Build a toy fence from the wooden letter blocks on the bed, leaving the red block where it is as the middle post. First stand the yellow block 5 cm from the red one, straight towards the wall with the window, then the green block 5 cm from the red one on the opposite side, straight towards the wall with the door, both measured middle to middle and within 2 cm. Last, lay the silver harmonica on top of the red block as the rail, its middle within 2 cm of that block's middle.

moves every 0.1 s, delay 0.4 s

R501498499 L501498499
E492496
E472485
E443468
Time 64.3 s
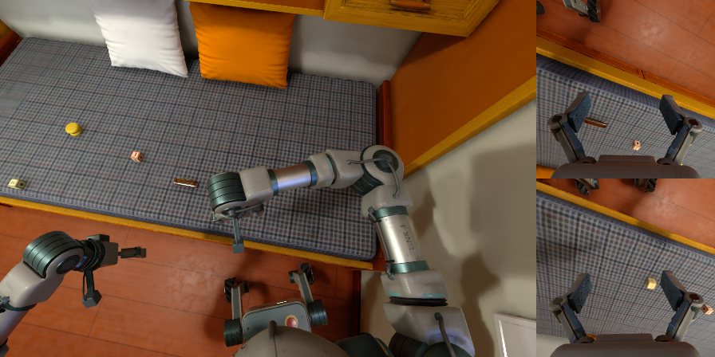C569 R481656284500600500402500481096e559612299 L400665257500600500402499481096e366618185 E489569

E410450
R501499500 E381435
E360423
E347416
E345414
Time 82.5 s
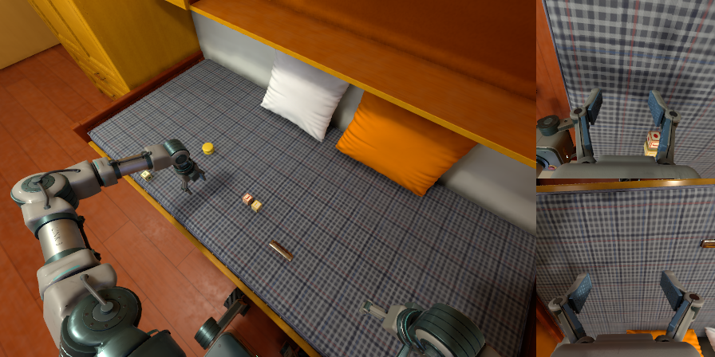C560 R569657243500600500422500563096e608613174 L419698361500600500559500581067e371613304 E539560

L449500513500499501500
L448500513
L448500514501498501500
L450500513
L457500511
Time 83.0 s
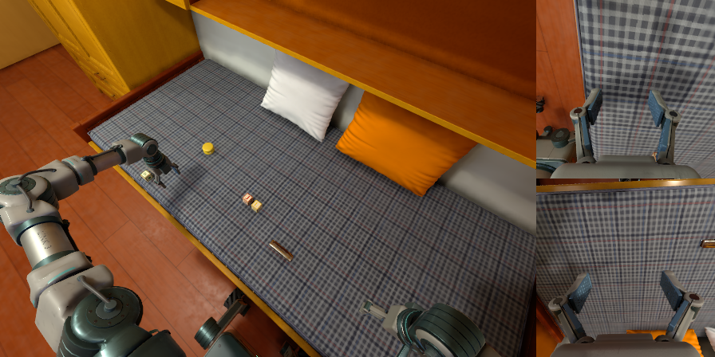C560 R569657243500600500422500563096e608613174 L392699369501600500557500582067e368609300 E539560

L468499508
L483499504
L495498500500499500500
hold
hold
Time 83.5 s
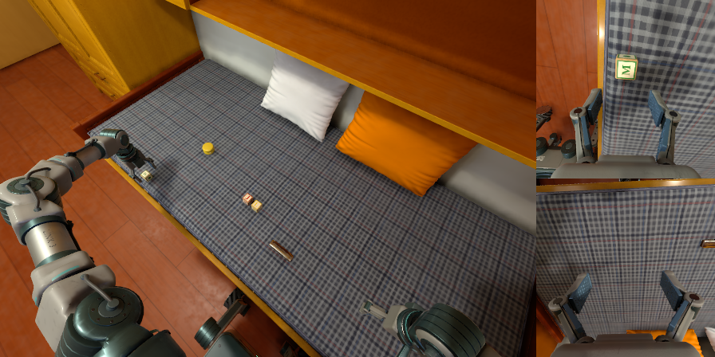C560 R569657243500600500422500563096e608613173 L366700376500600500555500584067e370613302 E539560

L500508501501502501500
L501517502501504501500
L502521502500504501500
L501519503
L500515502
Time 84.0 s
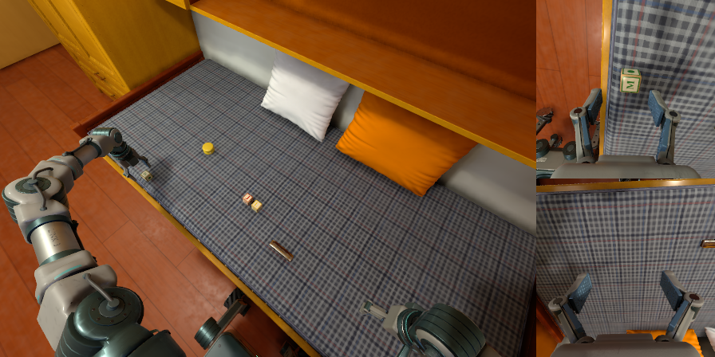C560 R569657243500600500422500563096e608613173 L363700376500600500555500584067e371614303 E539560

L500509500
L500503499
hold
L501498499
L501498499500500500460
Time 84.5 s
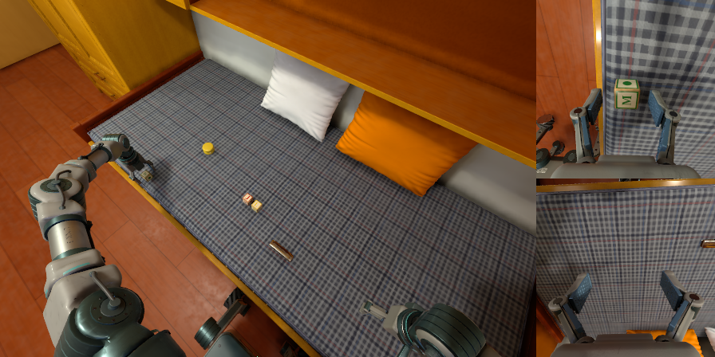C560 R569657243500600500422500563096e608613173 L363711378500600500558500581068e375622306 E539560

L501497499500500500460
L500497499500500500460
L500497499500500500460
L500498499501500500465
hold
